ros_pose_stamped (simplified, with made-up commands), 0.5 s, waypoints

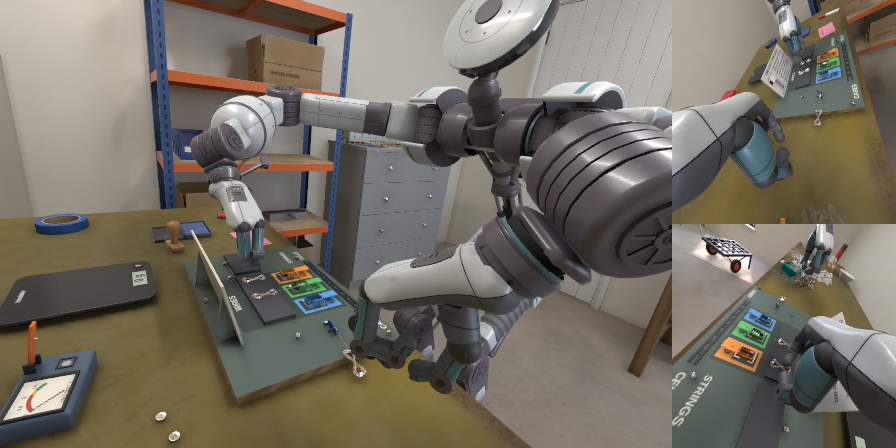R 717 -83 55, -9 0 -100, 8 100 -1, 2, tips 24 41 133, 27 74 136, 8 54 93. L 694 340 106, 0 0 -100, -50 87 0, 3, tips 24 -42 133, 27 -76 136, 9 -54 93. Base. Camera 918 526 357, -53 -79 -31, -84 53 9
right_pose: {position: {x: 0.7166, y: -0.0827, z: 0.0551}, orientation: {x: -0.039, y: -0.998, z: 0.002, w: 0.043}}
right_gripper: {position: 0.0022}
right_thumb: {thumb_x: 0.0242, thumb_y: 0.0415, thumb_z: 0.1331}
right_index: {index_x: 0.0268, index_y: 0.0743, index_z: 0.1355}
right_middle: {middle_x: 0.0085, middle_y: 0.0539, middle_z: 0.0929}
left_pose: {position: {x: 0.6937, y: 0.3397, z: 0.1062}, orientation: {x: 0.257, y: -0.966, z: 0.001, w: 0.000}}
left_gripper: {position: 0.0029}
left_thumb: {thumb_x: 0.0240, thumb_y: -0.0416, thumb_z: 0.1333}
left_index: {index_x: 0.0267, index_y: -0.0756, index_z: 0.1358}
left_middle: {middle_x: 0.0089, middle_y: -0.0541, middle_z: 0.0931}
base: {forward: 0.0000, left: 0.0000, turn_left: 0.000}

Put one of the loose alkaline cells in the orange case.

right_pose: {position: {x: 0.7574, y: -0.1561, z: 0.0489}, orientation: {x: -0.048, y: -0.999, z: 0.002, w: 0.001}}
right_gripper: {position: 0.0025}
right_thumb: {thumb_x: 0.0241, thumb_y: 0.0417, thumb_z: 0.1332}
right_index: {index_x: 0.0268, index_y: 0.0746, index_z: 0.1357}
right_middle: {middle_x: 0.0084, middle_y: 0.0540, middle_z: 0.0932}
left_pose: {position: {x: 0.6938, y: 0.3396, z: 0.1062}, orientation: {x: 0.257, y: -0.966, z: 0.002, w: 0.001}}
left_gripper: {position: 0.0030}
left_index: {index_x: 0.0259, index_y: -0.0759, index_z: 0.1358}
left_middle: {middle_x: 0.0089, middle_y: -0.0542, middle_z: 0.0928}
